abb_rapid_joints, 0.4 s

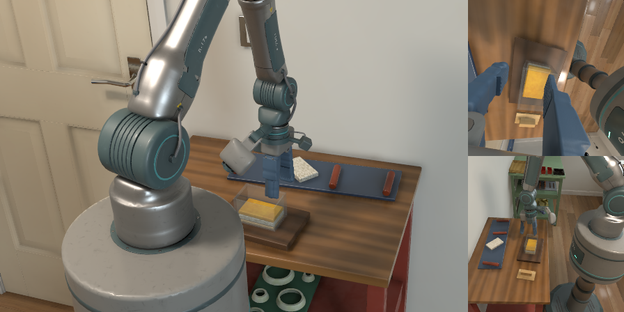R joints 30 40 128 -4 20 -94, 356 -192 116, -13 5 -99, -92 38 14, 63. Torso joints 362. Camera -1108 -351 1165, 83 14 -54, 12 -99 -7
MoveAbsJ [29.8,40.4,127.7,-3.8,19.6,-93.7], vmax, fine, tool0;
g_MoveTo 63.5;
Set_torso [361.8];

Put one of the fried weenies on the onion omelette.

MoveAbsJ [36.2,46.3,112.0,1.7,26.8,-79.0], vmax, fine, tool0;
g_MoveTo 36.5;
